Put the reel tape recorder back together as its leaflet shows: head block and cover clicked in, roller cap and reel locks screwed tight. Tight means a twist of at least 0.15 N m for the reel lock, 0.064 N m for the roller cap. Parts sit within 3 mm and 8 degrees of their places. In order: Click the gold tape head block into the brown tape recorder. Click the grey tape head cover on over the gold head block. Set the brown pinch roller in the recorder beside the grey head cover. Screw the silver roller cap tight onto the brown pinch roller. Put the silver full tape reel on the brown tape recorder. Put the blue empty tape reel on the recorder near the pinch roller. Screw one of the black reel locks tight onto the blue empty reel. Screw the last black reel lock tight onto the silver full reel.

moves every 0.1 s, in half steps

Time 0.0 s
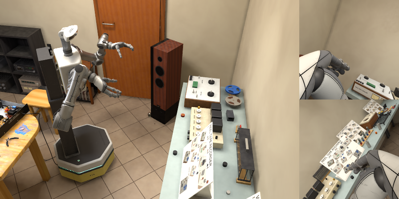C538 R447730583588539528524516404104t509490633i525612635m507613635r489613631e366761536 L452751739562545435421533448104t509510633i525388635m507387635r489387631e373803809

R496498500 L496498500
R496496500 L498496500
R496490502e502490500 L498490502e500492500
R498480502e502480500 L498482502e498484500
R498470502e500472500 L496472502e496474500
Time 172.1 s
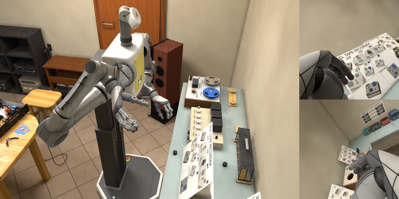C538 R488659433588539471463516409104t509490633i525612635m507613635r489613631e395690443 L522774558524581447432554550043t514479634i525419636m507420635r489457571e498756684

L507512486506502504500
L513522475512502507500
L518532465518504509500
L524544455524504511500
L526548449527506511500e564522421
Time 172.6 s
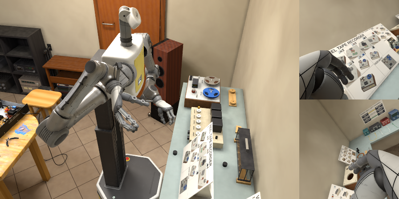C538 R488659433587539471463516409104t509490633i525612635m507613635r489613631e394690443 L526781550517588457430542558043t514479634i525420636m507420635r489457571e506761673

L527550445529508511500e570516415
L527550445529508511500e566510413
L529550445530508509500e560506413
L527550445530508509500e558502411
L527552447528510509500
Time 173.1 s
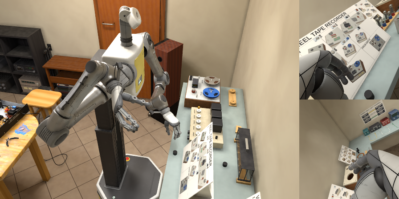C538 R488659433587539471463516409104t509490633i525612635m507613635r489613631e395689443 L533796536505598481432517571043t514479634i525420636m507420635r489457571e523763651

L524552449526510507500
L520550459522508505500
L513546471516508503500
L507534484510506502500
L504524494
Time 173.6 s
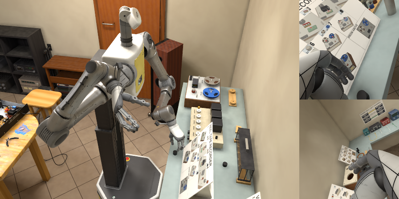C538 R488660433587539471463516409104t509490633i525612635m507613635r489613631e395689443 L538809527500600500437500578043t514479634i525420636m507420635r489457571e530762635

hold
L498502502
hold
hold
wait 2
L498498502
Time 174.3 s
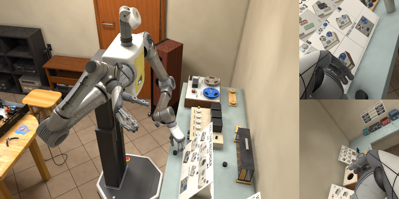C538 R488659433587539471463516409104t509490633i525612635m507613635r489613631e395689443 L538811526499600500437500578043t514479634i525420636m507420635r489457571e530762635

L496498502
Le508496496
hold
hold
hold
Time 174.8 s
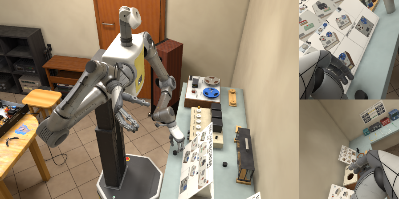C538 R488659433587539471463516409104t509490633i525612635m507613635r489613631e395689443 L538811526500600500437500578043t514479634i525420636m507420635r489457571e531762634

L498506504t500497500i500502500m500501500
L500514504t501492499i500504499m500503499r500500498
L500526504500502498500t500497500i500502500m500501500r500499500
L500534502t500501500
L498536502500500500500r500500501
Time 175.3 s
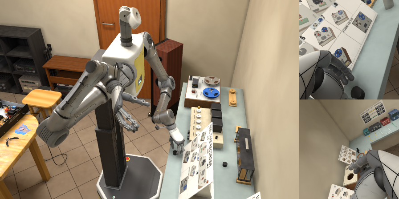C538 R488659433587539471463516409104t509490633i525612635m507613635r489613631e395689443 L538816526500600500438500578037t514475634i525422636m507422635r489456571e529762635

L498532502
L498524502
L498516502
L498508502
hold
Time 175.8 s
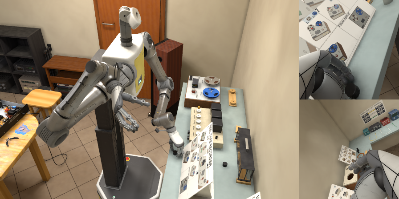C538 R488659433587539471463516409104t509490633i525612635m507613635r489613631e395689443 L538823526500600500438500578039t514477634i525422636m507422635r489457571e527763634

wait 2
Lt501496500i500505500m500503500
Lt501495500i500506500m500505500
L500500504t501495500i500506500m500505500
Lt501496500i500506500m500505500
Lt501496500i500506500m500505500
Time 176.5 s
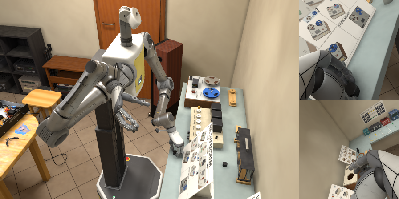C538 R488659433587539471463516409104t509490633i525612635m507613635r489613631e395689443 L538823526500600500438500578027t515471634i525429636m507427635r489457571e527763635

Lt501496500i500506500m500505500
Lt500501500i500502499m500505500
Li500501499m500505500
Lm500505500
Lm500505500
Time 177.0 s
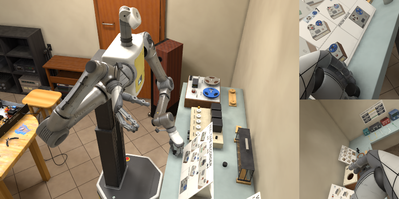C538 R488659433587539471463516409104t509490633i525612635m507613635r489613631e395689443 L538823526500600500438500578022t515472634i526432635m507434636r489457571e527763635

Lt501494499i499502500m500501499
Lt501488497i499504499m500502498r500500497
Lt501488498
Lt501488497i499505498m500505497r500500497
L498496502t501487497i499508498m499507497r500500497
